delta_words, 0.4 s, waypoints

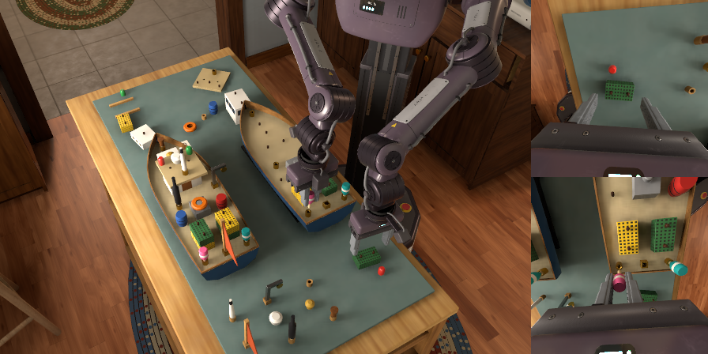R 94 985 807, 0 100 0, 87 0 49, 19. L 235 1055 721, -1 100 0, -94 -1 -35, 72. Base. Camera 1135, -1 75 66, 100 1 0

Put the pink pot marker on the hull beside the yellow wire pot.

R left 2 down 17 away 2 close 9 L right 0 tipaway 0 B500500500
